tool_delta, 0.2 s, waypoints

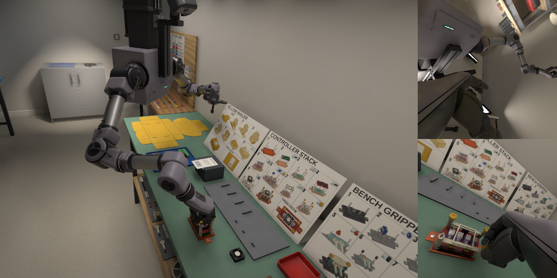R 18 638 646, -1 100 0, 99 1 14, 6, tips 13 37 124, 21 57 125, 5 58 125, -12 41 58, -27 38 53. L 69 378 1257, 50 -18 -85, 83 39 40, 96, tips 15 12 123, 26 -105 124, 5 -106 125, -16 -106 122, -40 -102 103. Base. Camera 727, 3 44 90, 100 -7 0

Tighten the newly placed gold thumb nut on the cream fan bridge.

R499502500499500537494t506523490i499491497m500488494r500500499l500501498 L500500500500500500500t500500500i500500500m500500500 B500500500
